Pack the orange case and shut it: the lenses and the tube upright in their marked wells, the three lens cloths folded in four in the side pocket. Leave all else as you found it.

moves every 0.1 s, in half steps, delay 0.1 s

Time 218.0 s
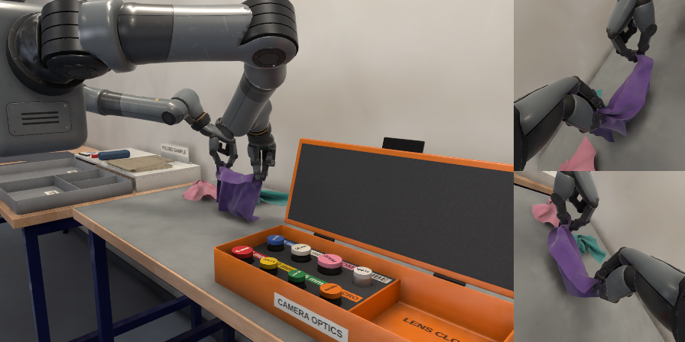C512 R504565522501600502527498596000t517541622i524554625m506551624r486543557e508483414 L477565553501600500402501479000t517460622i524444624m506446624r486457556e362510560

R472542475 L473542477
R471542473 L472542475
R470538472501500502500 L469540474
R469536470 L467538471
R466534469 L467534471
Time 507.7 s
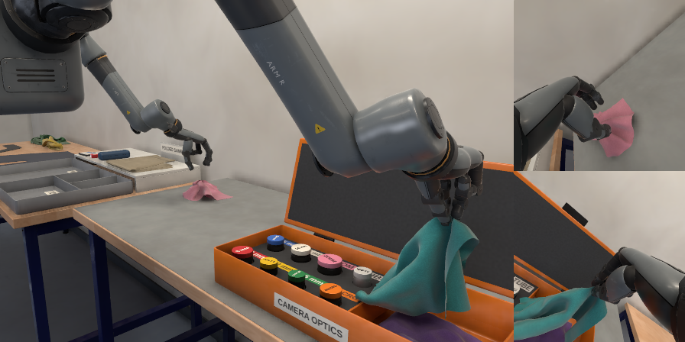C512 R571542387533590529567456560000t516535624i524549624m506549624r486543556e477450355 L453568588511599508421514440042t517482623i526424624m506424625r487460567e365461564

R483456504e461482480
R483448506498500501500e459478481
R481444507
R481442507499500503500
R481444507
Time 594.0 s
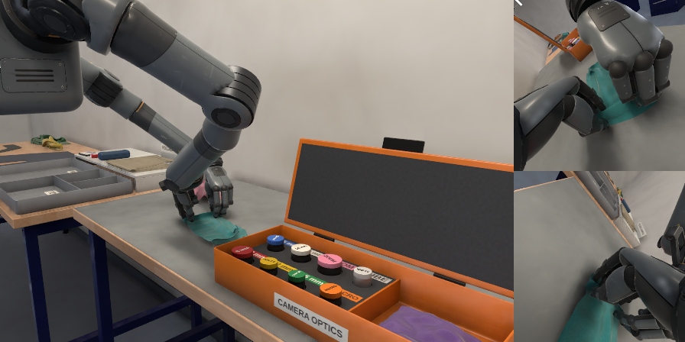C512 R455594531517597515450495586007t517535624i525562626m506554625r487540567e493507432 L473595541499600495450504587011t516471624i525441624m506445625r487459567e394503545

R507506493t500505500m500494500 L503502493t500493499i500504500m500505500
Rt500505499i499489498 L502502496t500492499i500504500m500505500
Rt500506499i499489497m500497499 Lt500492499i500505500
R504506495t500507500i499490498 Lt500497499i500505500m500501499
Rt500504499i500496499m500497498 Li500505499m500501499
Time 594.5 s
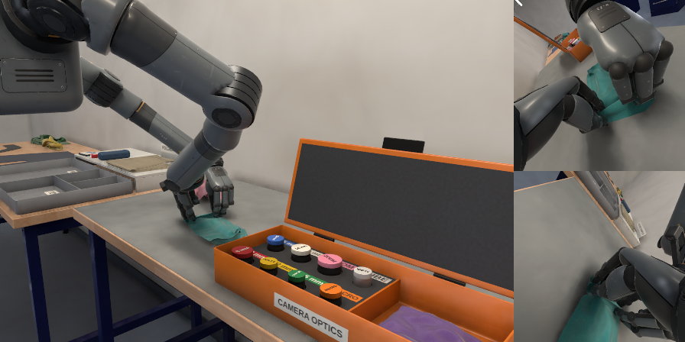C512 R455594530517597515450495586000t517539625i524553625m506550626r487540567e493507431 L473595540499600495450504587002t517467625i524447625m506450625r487459567e394503545

Rt501508497i499494498m500494497r500500499 Lt500495499i500504499m500502499
Rt501514495i499490497m500491496r500500497 Lt501489497m500505498r500500499
Rt502521492i499487495m500489494 Lt502483495i500505498m500507497r500500497
R503504498i499487495r500500497 Lt502478492i499508496m500510495
R503502498t502521492r500500497 Lt502478493m500509495r500500497
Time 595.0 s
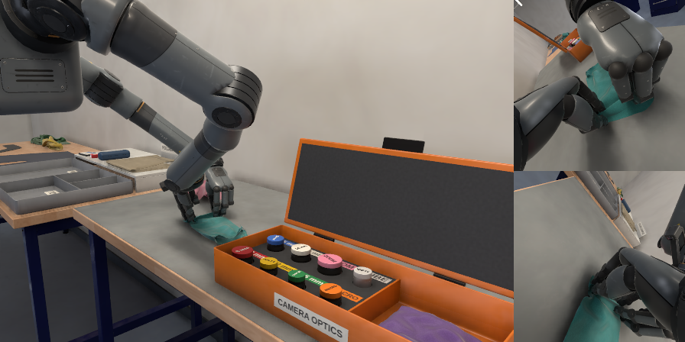C512 R456594530517597515450495586000t517539625i524552625m506549626r487540564e493507431 L473595540499600495450504587000t517466624i524449625m506451625r487459565e394503545

Rr500500497 Lr500500497
Rr500500497 Lr500500497
Rr500500497 Lr500500497
Lr500500497
Rr500501497
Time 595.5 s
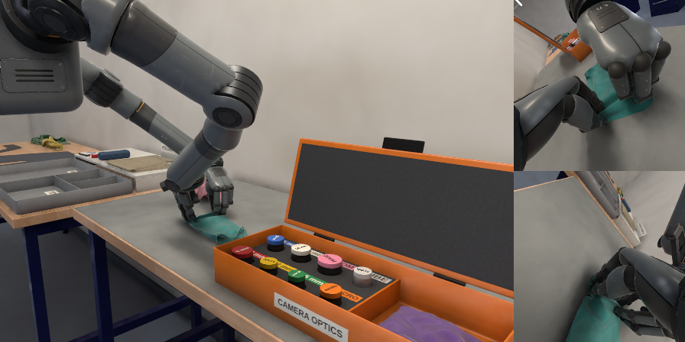C512 R456594530517597515450495587000t517539624i524552625m506549625r487540559e494507431 L473595540499600495450504587000t517465624i524448625m506451625r487459560e394503545

R502500499 L502498499r500499497
R503494498 L503492498
R502484496497500499500r500501499 L503484498501500502500
R502476496496500500500t502516495i499491497m500492496 L504478495499500503500r500499499
R501468494497500502500t501511496i499493497m500494497r500501499 L504470495500500504500
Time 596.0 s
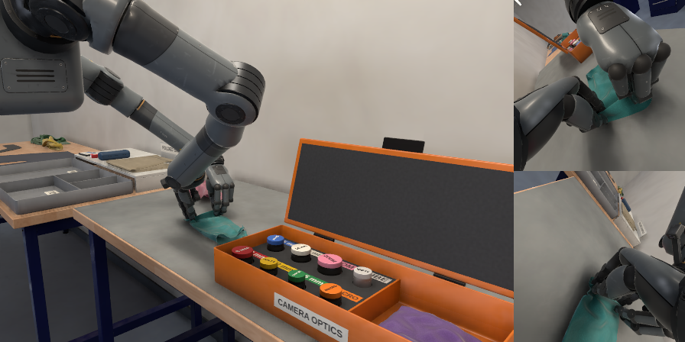C512 R456591529517598513450497587000t517539624i524552625m506549625r487542557e495504431 L474592539498600495450503587000t517464624i524447625m506451625r487458557e394501547

R503462493495500503500r500501499e521454510 L506462494500500504500r500499499
R503462493494500502500r500501500 L506462494500500504500
R502466496494500502500t501513496m500495497 L505466497500500504500
R502472496 L503474498500500504500
R501480497 L503480498499500503500
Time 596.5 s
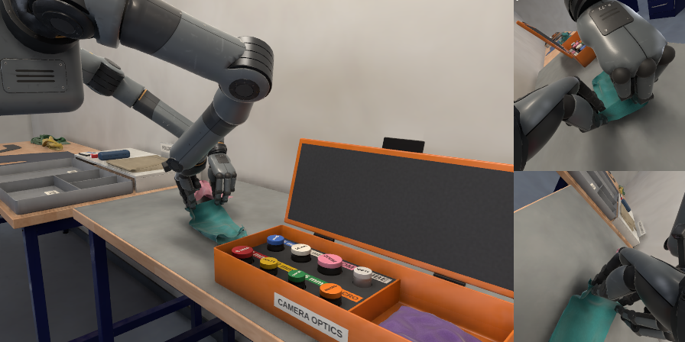C512 R457582528515598510450499587000t516537625i524550625m506548625r486543557e500493433 L475583538493600496450500587000t517464624i524447625m506451625r486457556e394494550

R501488497498500501500 L502488499
L502494499
hold
hold
hold
R500492496 L501492497
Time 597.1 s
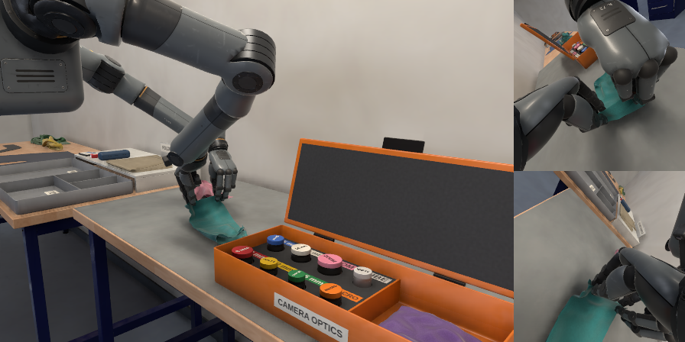C512 R457580527515598509450500587000t516537625i524550625m506548625r486543557e500491433 L475582538493600495450500587000t517464624i524447625m506451625r486457556e394494550

R500482493500498500500t501514496 L501480494500498500500
R501470490500496500500t501513496 L500468493500496500500
R500462486500494500500 L501460490500494500500
R503452482500494500500 L500450488500494500500
R504442481498494501500 L500440486500494500500
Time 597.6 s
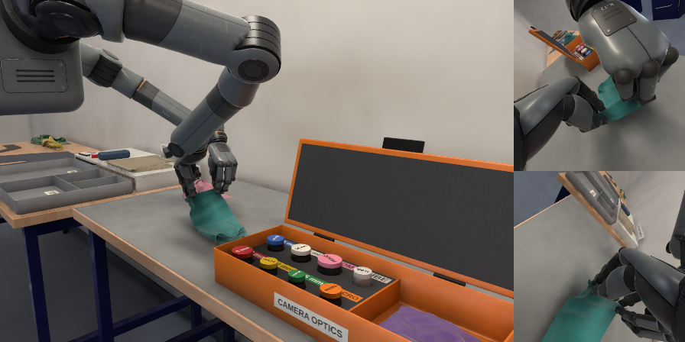C512 R458572524515598510447500585000t516538625i524550625m506548625r486543557e503484430 L475573535493600495447500585000t517464624i524447625m506451625r486457556e391487554

R500438481498492501500 L497436488500492500500
R493438485500492500500 L492436491500492500500
R486440493499494498500 L483438499500492500500
R479440501499494498500 L475440506498494501500
R474444507498494501500 L470442512498494501500
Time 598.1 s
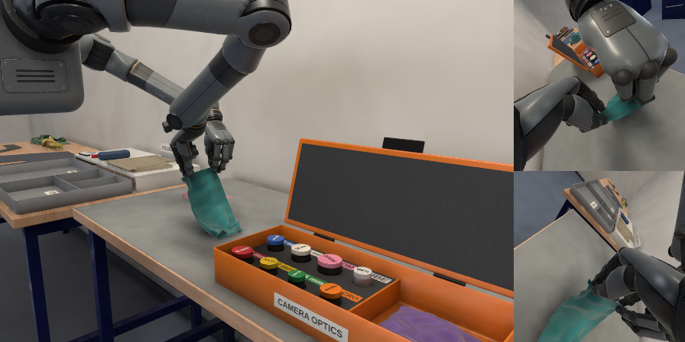C512 R455555521514598511441500581000t516538625i524550625m506548625r486543557e506469429 L472557534493600495441500581000t517464624i524447625m506451625r486457556e384476560

R469446511498494501500e493444523 L466446514500494500500
R467446512500494500500e492448522 L465446515500494500500
R465448513500494500500 L461450518498494501500
R460458516500494500500 L457458523498496501500
R453466523 L453466527500496500500
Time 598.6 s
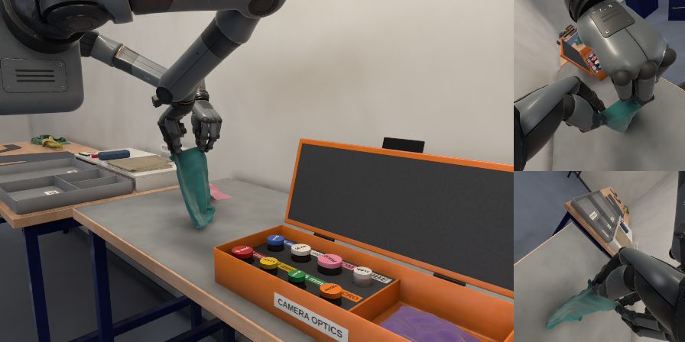C512 R447543524514598511437500578000t516538625i524550625m506548625r486543557e504459434 L464544538494600494437500577000t517464624i524447625m506451625r486457556e374468563

R448480531500498500500 L449482532
R448492533t501514496 L447492536
R451498531t502516495i499494498m500494497 L452500533
R461500525t502518494i499493497m500493496 L461500528
R471500518t502519494i499492497m500492496 L470500519
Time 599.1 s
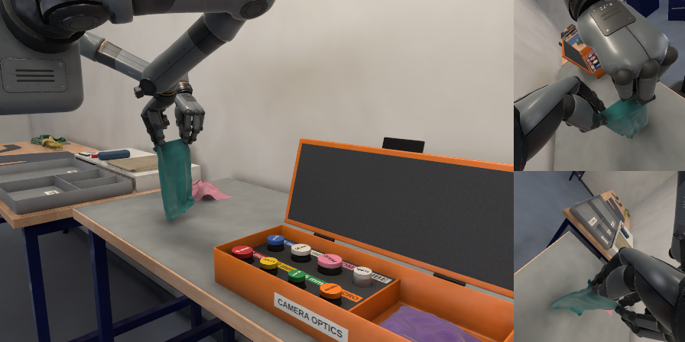C512 R433539533514598511436500577000t516538625i524551625m506548625r486543557e498458447 L450541546494600494436501577000t517464624i524447625m506451625r486457556e359463564

R481500512t502521493i499490496m500491495 L480500513
R492502505t503522492i499489496 L490500506
R498502501
R499500498t502516494i499491497m500493496
Rt501512496i499494498m500495497
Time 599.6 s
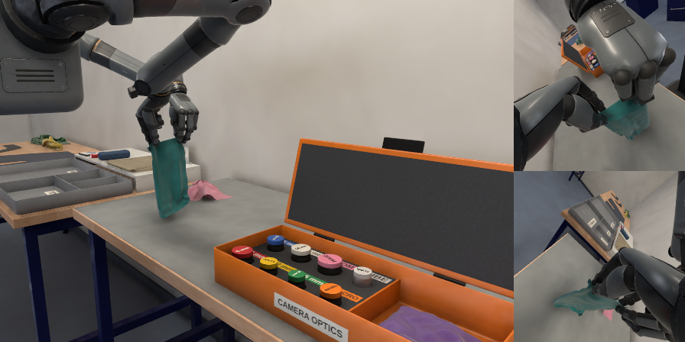C512 R431539535513598511436500577000t516539625i524551625m506549625r486543557e497460449 L447540548494600494436501577000t517464624i524447625m506451625r486457556e356463564

hold
L500500500
hold
R500506500 L502506499
R501514497 L502514499
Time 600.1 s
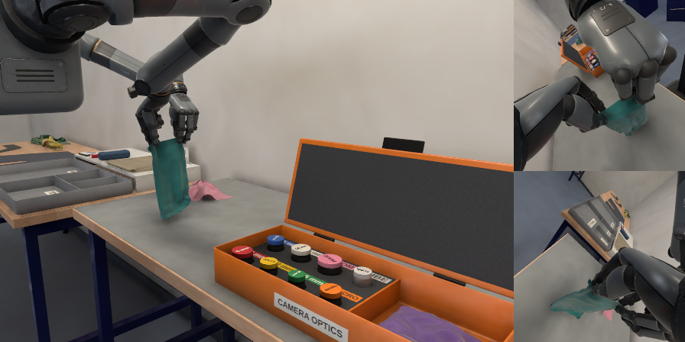C512 R431540535513598511436500577000t516538625i524551625m506549625r486543557e497460449 L447541548494600494436501577000t517464624i524447625m506451625r486457556e357463564

R501524494 L502524496
R503532493 L504532495
R509540487t502514496i499493498m500494497 L510538489
R514544481t502516495i499492497m500493496e509528487 L514544481
R520544475t502518494i499491497m500492496 L521544477
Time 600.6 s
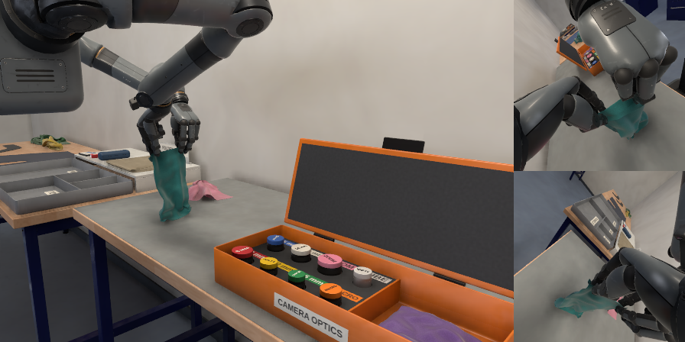C512 R433548532513598511436500577000t516539625i524551625m506549625r486543557e498467447 L449550545494600494436501577000t517464624i524447625m506451625r486457556e360468564

R522544472t502519493i499490496m500491495 L523542473
R522542472t502517494i499491497m500492496 L525540472
R522542472t502519493i499491496m500491495 L525540472500500500500
R525540472t503521492i499490496 L525540472
R527538471t503522492 L525538472
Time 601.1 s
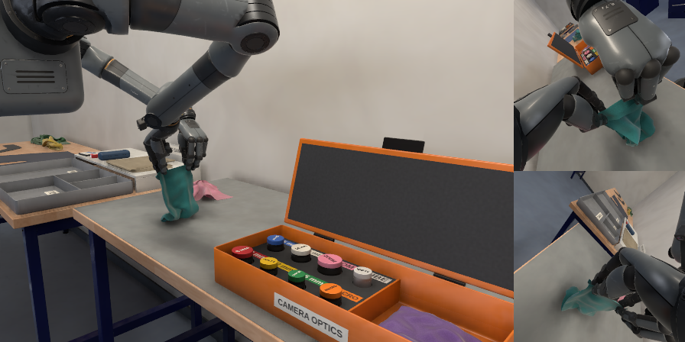C512 R439560525513598511436500577000t516539625i524551625m506549625r486543557e502475440 L455561538493600494436500577000t517464624i524447625m506451625r486457556e368475563

R527536468 L527536471
R528534466t503520493i499490496 L529532467
R529532464t502515495i499492497m500493496 L531530466
R529530464 L532530465
R531528466t502517494i499491497m500492496 L531528466
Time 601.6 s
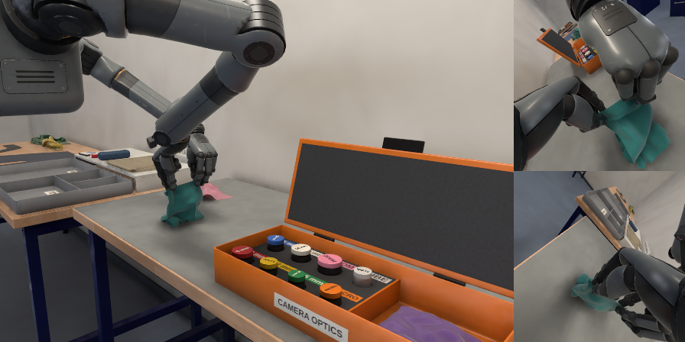C512 R447569516514598511436500577000t516539625i524551625m506549625r486543557e504480430 L463570530493600494436500577000t517464624i524447625m506451625r486457556e377481561

R529530464t502519493i499490496m500491495 L531530466
R529530464t502518493 L531530466
R531528463t502519493 L532526465
R531526463t503521492i499491496m500491495 L531524463
R530524462t503522492 L532524461
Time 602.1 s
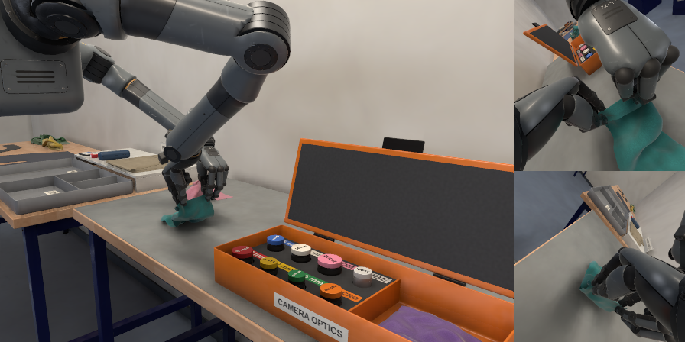C512 R455577507514598511436500577000t516538625i524549624m506548625r486543557e506483419 L471578520493600494436500577000t517464624i524447625m506451625r486457556e387488556

R531522459 L532522461
R531522459t502518494i499493497m500493496 L532520461
R531520459t502513496i500495498m500495497 L532518461
R531520459t502514496m500494497 L532518461
R531516459t502516495i499494498 L531516459
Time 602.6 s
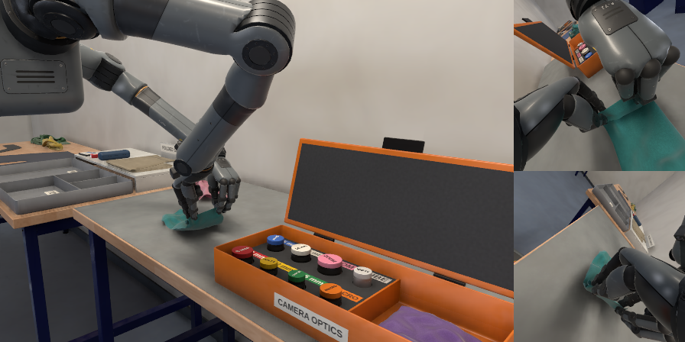C512 R463582497514598511436500577000t516538625i524549624m506548625r486543557e506483411 L479583510493600494436500577000t517464624i524447625m506451625r486457556e395492551

R531514456498500501500t502518494i499493497m500493496 L530512457
R527508461t502517494 L527506461
R522502467t502512496i500494498m500495497 L523502466
R517500475 L517500475
R511500481 L513498482
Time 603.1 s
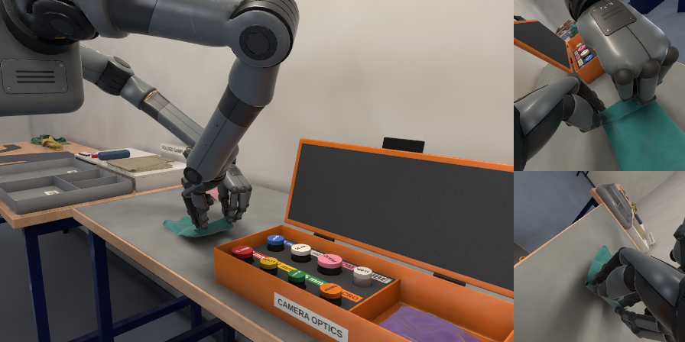C512 R471584486513598511436500577000t516539625i524551625m506549625r486543557e506480401 L487586500493600495436500577000t517464624i524447625m506451625r486457556e404495543

R505500490 L506500491
hold
Rt502514496i499493498m500494497 L500500500
Rt502516495i499493497m500493496
Rt502518494i499491497m500492496
